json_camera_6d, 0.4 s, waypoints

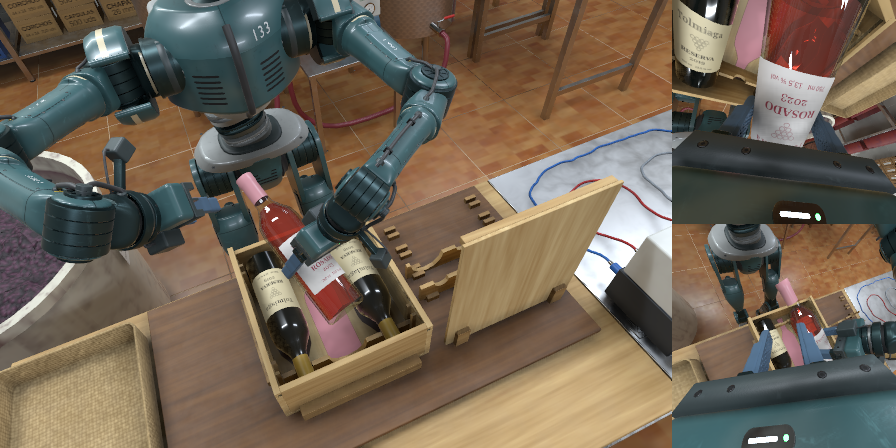R -199 -18 662, 31 -10 95, 87 -38 -32, 35. L -50 61 781, -41 49 77, -67 41 -62, 74. Base. Camera 876, -9 -63 -77
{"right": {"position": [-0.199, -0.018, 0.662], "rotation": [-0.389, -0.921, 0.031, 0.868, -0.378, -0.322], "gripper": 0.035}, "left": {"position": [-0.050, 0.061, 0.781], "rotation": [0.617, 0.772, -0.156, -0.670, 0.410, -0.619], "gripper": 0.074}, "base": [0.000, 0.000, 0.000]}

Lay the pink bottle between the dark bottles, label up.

{"right": {"position": [-0.205, 0.009, 0.685], "rotation": [-0.231, -0.934, -0.275, 0.839, -0.048, -0.542], "gripper": 0.035}, "left": {"position": [-0.027, 0.091, 0.804], "rotation": [0.488, 0.726, -0.485, -0.871, 0.364, -0.331], "gripper": 0.064}, "base": [0.000, 0.000, 0.000]}
